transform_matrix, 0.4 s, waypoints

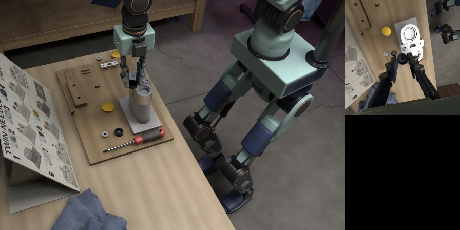R 541 -49 1014, 1 1 -100, -99 16 -1, 28. Camera 959 657 1851, -41 -49 -77, -83 55 9
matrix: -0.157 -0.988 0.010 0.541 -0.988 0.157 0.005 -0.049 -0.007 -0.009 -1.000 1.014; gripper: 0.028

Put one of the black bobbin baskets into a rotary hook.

matrix: -0.148 -0.989 -0.003 0.507 -0.989 0.148 0.003 -0.035 -0.003 0.003 -1.000 1.003; gripper: 0.025
